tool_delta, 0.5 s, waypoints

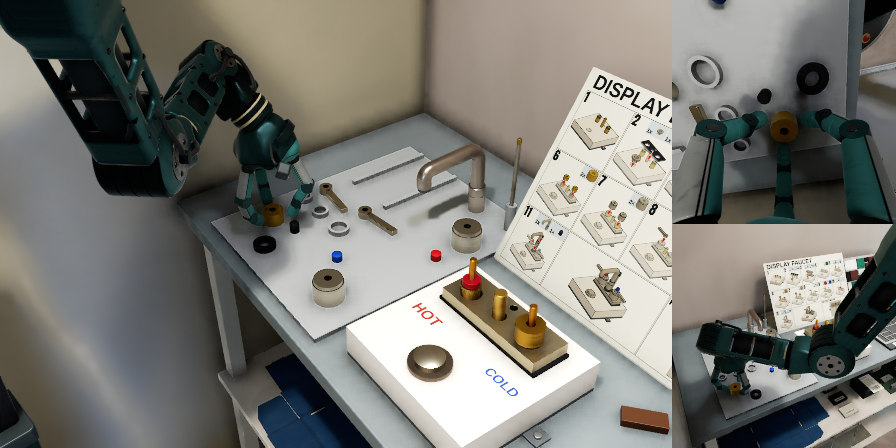R -127 666 954, 0 100 0, -99 0 16, 46, tips 0 -31 153, 27 16 152, -27 16 152. Base. Camera 693, -2 59 80, 100 4 0

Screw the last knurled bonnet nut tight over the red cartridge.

R500500509500500500492t500505500i496498500m504498500 B500500500
